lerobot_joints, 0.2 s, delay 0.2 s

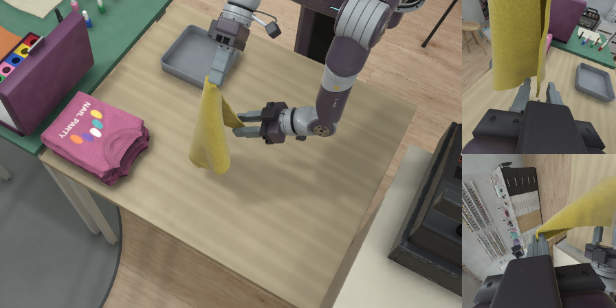R joints -21 3 35 106 37 -21 65, 539 -55 439, 80 8 -59, -59 -4 -81, 3. L joints -3 70 2 102 -75 -61 7, 490 -19 213, 24 -86 -45, -96 -27 1, 35. Torso joints 886. Base. Camera 1090 299 1300, -42 -24 -88, -50 87 0
{"right_j1.pos": -21.3, "right_j2.pos": 2.9, "right_j3.pos": 35.1, "right_j4.pos": 106.2, "right_j5.pos": 37.4, "right_j6.pos": -21.0, "right_j7.pos": 64.8, "right_grip.pos": 3, "left_j1.pos": -2.5, "left_j2.pos": 69.7, "left_j3.pos": 2.2, "left_j4.pos": 101.9, "left_j5.pos": -75.0, "left_j6.pos": -61.2, "left_j7.pos": 7.0, "left_grip.pos": 37, "t1.pos": 885.8, "forward.pos": 0.0, "left.pos": 0.0, "turn_left.pos": 0.0}

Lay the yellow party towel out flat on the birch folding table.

{"right_j1.pos": -21.4, "right_j2.pos": 2.9, "right_j3.pos": 35.2, "right_j4.pos": 106.2, "right_j5.pos": 37.3, "right_j6.pos": -21.2, "right_j7.pos": 64.9, "right_grip.pos": 0, "left_j1.pos": -2.5, "left_j2.pos": 69.8, "left_j3.pos": 2.1, "left_j4.pos": 101.7, "left_j5.pos": -75.1, "left_j6.pos": -61.2, "left_j7.pos": 7.4, "left_grip.pos": 0, "t1.pos": 885.8, "forward.pos": 0.1, "left.pos": -0.1, "turn_left.pos": 0.0}
